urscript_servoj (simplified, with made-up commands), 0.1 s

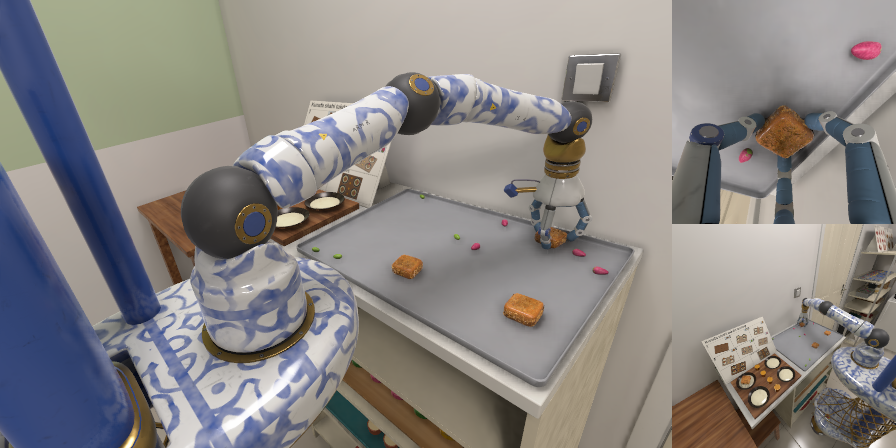R joints -3 75 -48 49 50 68 -37, 692 -156 21, 8 -1 -100, 99 7 8, 53, tips 0 -33 147, 30 18 146, -30 18 147. Torso joints 585. Base. Camera -89 -396 460, 54 70 -46, 75 -65 -11
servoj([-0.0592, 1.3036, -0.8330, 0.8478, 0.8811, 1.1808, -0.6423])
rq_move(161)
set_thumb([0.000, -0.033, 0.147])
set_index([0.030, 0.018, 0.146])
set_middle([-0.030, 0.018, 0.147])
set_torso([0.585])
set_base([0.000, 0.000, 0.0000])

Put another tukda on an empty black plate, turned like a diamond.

servoj([-0.0604, 1.2937, -0.8345, 0.8498, 0.8768, 1.1880, -0.6415])
rq_move(188)
set_thumb([0.000, -0.030, 0.146])
set_index([0.026, 0.015, 0.145])
set_middle([-0.024, 0.014, 0.146])
